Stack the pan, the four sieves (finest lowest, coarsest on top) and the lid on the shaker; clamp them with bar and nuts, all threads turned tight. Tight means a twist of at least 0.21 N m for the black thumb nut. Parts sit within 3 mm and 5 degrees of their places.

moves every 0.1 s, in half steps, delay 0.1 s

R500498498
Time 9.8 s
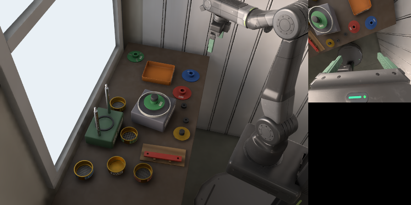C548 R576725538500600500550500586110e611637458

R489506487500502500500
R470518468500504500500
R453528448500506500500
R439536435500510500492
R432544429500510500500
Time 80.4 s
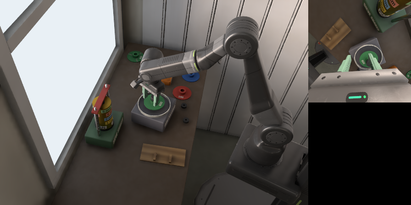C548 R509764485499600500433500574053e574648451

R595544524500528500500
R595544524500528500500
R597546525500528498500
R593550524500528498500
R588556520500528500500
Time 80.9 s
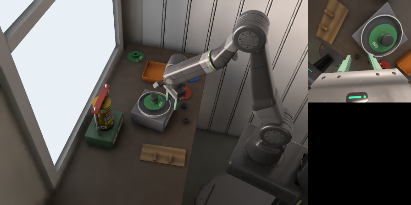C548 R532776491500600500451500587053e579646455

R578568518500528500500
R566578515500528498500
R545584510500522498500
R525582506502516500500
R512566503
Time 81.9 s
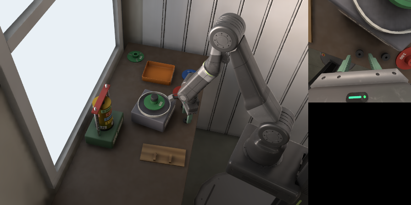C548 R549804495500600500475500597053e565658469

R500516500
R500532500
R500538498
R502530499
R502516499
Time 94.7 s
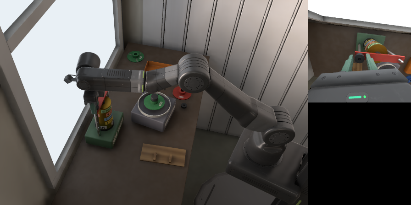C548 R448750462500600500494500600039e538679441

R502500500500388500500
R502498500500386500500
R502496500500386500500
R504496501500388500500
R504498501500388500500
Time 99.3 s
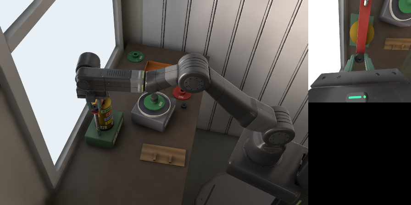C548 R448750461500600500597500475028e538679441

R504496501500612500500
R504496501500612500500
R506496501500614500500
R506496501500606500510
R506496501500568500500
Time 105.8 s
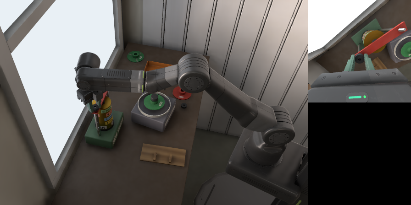C548 R447750462499600500584500555027e538679441

R506498499498614500500
R506498499500614500500
R504498499500614500500
R504498499498614500500
R504498499498614500500
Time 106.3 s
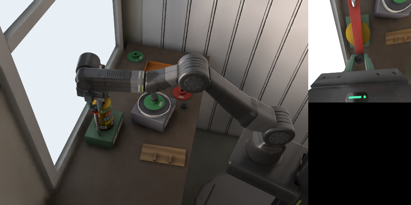C548 R448750462500600500590500456027e538679441

R504498499500612500500
R504498499500612500500
R502498500500606500511
R502498500500568500500
hold
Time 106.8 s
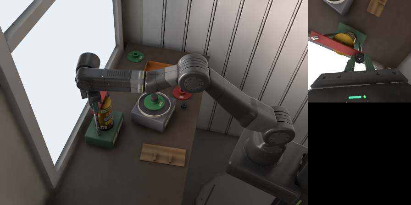C548 R448750462500600500521500402027e538679441

hold
R504498501500492502500
R504498501500456502500
R504496501500414500500
R502498500500394500500
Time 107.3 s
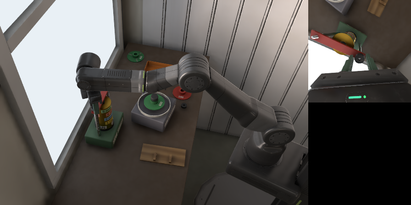C548 R448750462500600500549500413038e538679441

R502498500500390500500
R504498501500390500500
R504498501500390500500
R504498501500390500500
R502498500500390500500
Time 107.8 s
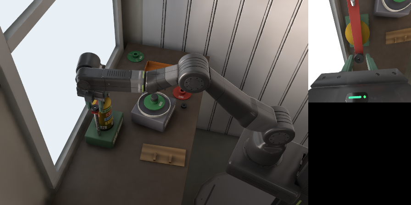C548 R448750461500600500599500485038e538679441

R502498500500390500500
R502498500500390500500
R504498501500390500500
R504498501500388500500
R504498501500388500500
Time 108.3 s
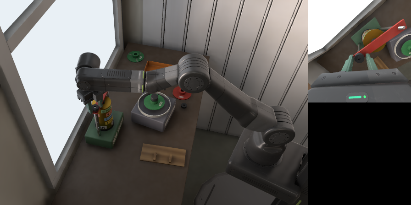C548 R448750462500600500557500582038e538679441

R502498500500390500500
R502498500500390500500
R502498500500390500500
R504498501500390500500
R504498501500390500500
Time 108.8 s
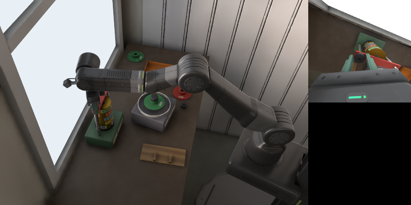C548 R448750461500600500461500592038e538679441

R504498501500390500500
R502498500500390500500
R502498500500390500500
R502498500500390500500
R504498501500390502500
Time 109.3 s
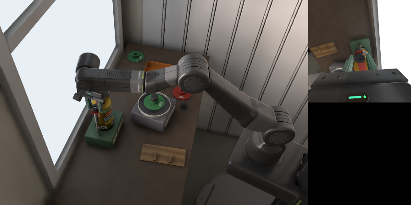C548 R448750461500600500401500516038e537679441

R504498501500390502500
R504496501500390500500
R502498500500396500500
R502498500500434500500
R504498501500476500500
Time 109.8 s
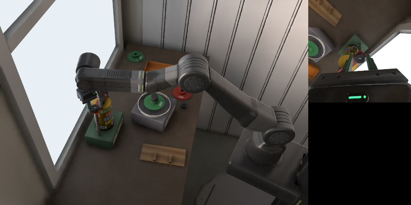C548 R448750461500600500425500434038e538679441

hold
R502498500
hold
R502498500500500500478
hold
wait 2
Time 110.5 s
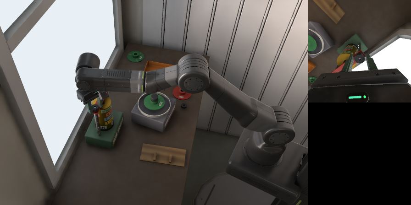C548 R448750461500600500426500433038e537679441

hold
hold
R504498501500508500500
R504498501500544500500
R504498501500584502500
R504498501500606500500
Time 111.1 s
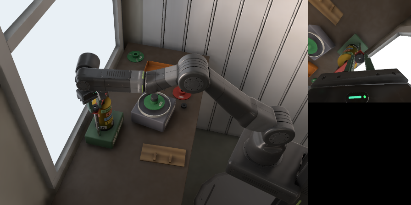C548 R448750461500600500413500450028e538679441

R503498503500610500500
R503498503500610500500
R504498501500610500500
R504498501500612500500
R506498501500612500500
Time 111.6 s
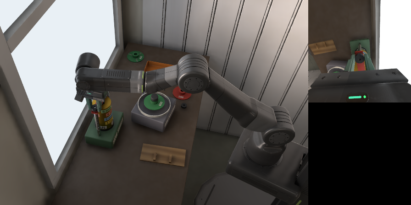C548 R447750461500600500407500537028e538679441

R506498501500610500500
R506498501500610500500
R506498501500610500500
R506498501500610500500
R506498501500610500500
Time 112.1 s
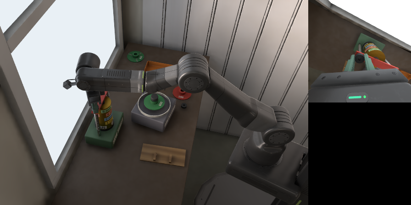C548 R447750461499600500482500598028e538679441

R506498501500610500500
R506498501500612500500
R506498501500612500500
R506498501500610500500
R506498501500610500500
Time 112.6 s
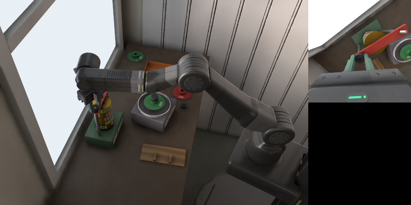C548 R447750462499600500580500559028e538679441

R504498501498610500500
R504498499498610500500
R504498501500610500500
R504498501500610500500
R504498501500610500500
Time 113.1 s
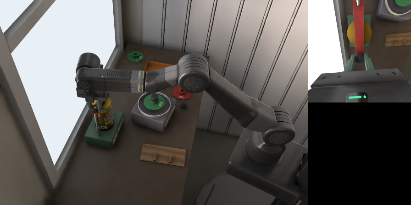C548 R448750462500600500596500473028e538679441

R504498501500610500500
R504498501500612500500
R504498501500604500510
R504498501500566500500
hold
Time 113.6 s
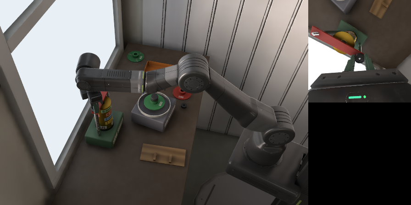C548 R448750461500600500524500403028e538679441

R504498501500504500500
R502498500500492500500
R502498500500454500500
R502498500500414500500
R504498501500394500500
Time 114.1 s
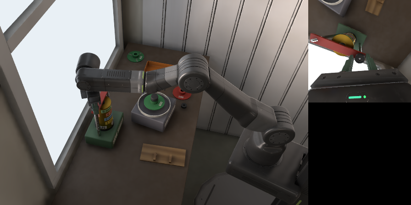C548 R448751462500600500541500409038e538679441

R504498501500390500500
R502498500500390500500
R502498500500390500500
R504498501500390500500
R504498501500390500500
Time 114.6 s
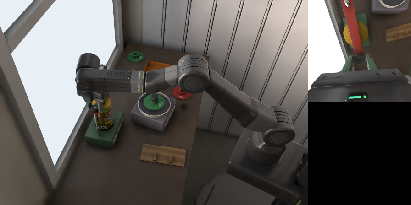C548 R448751462500600500597500475038e538679441

R502498500500390500500
R502498500500390500500
R504498501500390500500
R504496501500390500500
R502498500500390500500
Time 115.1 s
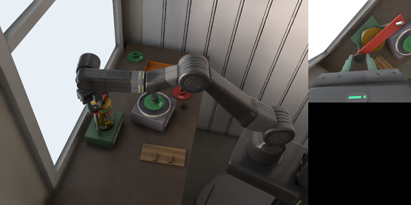C548 R448751462500600500573500569038e538679441

R502498500500390500500
R504498501500390498500
R504498501500390500500
R502498500500388500500
R502498500500388500500
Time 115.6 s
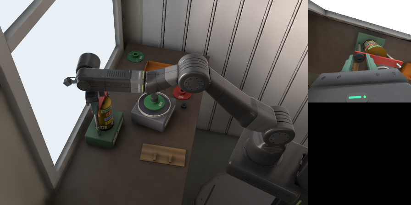C548 R448751462500600500480500598038e538679441

R502498500500390500500
R504498501500390500500
R504498501500390500500
R504498501500390500500
R502498500500390500500
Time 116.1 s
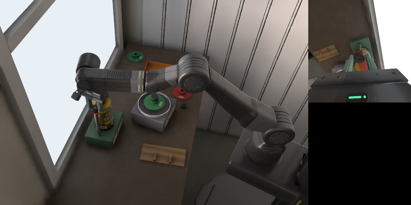C548 R448751462500600500403500525038e538679441

R502498500500390500500
R502498500500390500500
R504498501500396500500
R504496501500434502500
R502496500500476502500
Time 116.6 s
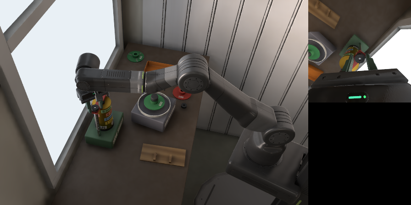C548 R448751462500600500424500435038e538679441

hold
hold
R504498501500500500492
hold
R504498501500500500492
hold
